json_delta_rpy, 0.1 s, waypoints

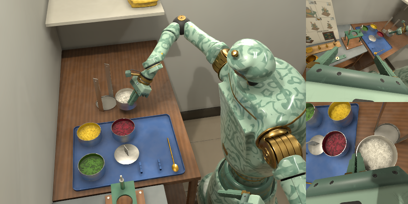R 531 -280 98, 54 14 -83, 25 -97 -1, 3. L 390 403 305, 62 -56 -55, -62 -78 8, 110. Base. Camera 623 749 1112, -13 -70 -70, -98 20 -2

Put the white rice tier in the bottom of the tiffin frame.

{"right": {"position": {"x": 42.6, "y": -35.1, "z": -24.6}, "rotation": {"roll": -0.5, "pitch": 0.1, "yaw": 3.6}, "grip": 0.00}, "left": {"position": {"x": -0.3, "y": 0.2, "z": -0.1}, "rotation": {"roll": -0.1, "pitch": 0.0, "yaw": 0.0}}, "base": {"forward": -0.1, "left": 0.3, "turn_left": 0.0}}
